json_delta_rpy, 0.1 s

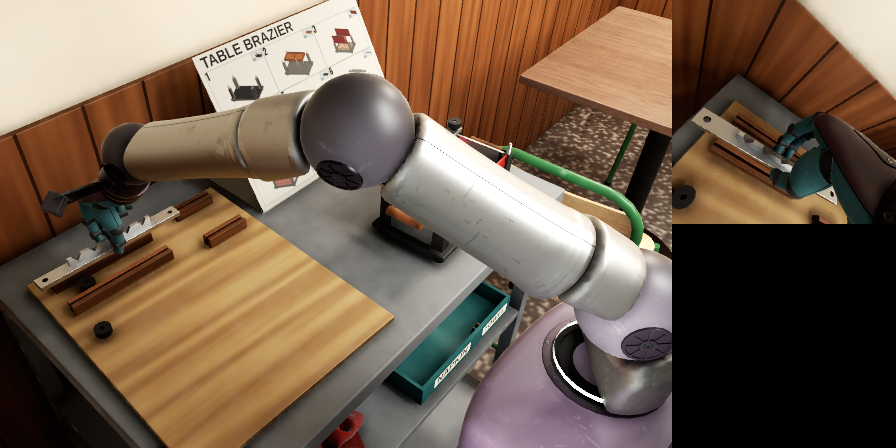R 712 278 102, 1 2 -100, 100 2 1, 17, tips 15 29 124, 24 61 125, 7 62 125, -10 43 56, -22 42 51. Base. Camera -28 526 738, 54 -53 -65, -71 -71 0

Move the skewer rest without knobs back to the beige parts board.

{"arm": {"position": {"x": -0.3, "y": 0.0, "z": -7.6}, "rotation": {"roll": -0.1, "pitch": 0.1, "yaw": 0.1}, "grip": 0.02}}
